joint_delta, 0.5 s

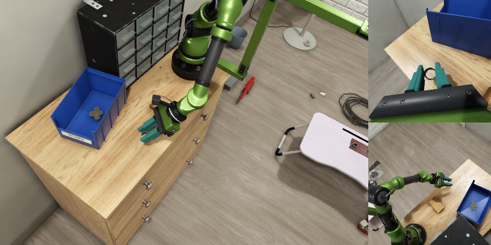R joints -54 31 -26 118 -73 39 -64, 437 95 82, 57 -45 -69, -63 -78 -1, 29. Camera 822 392 885, -52 -23 -82, -56 82 13

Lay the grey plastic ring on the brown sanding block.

R512373636697428643649471
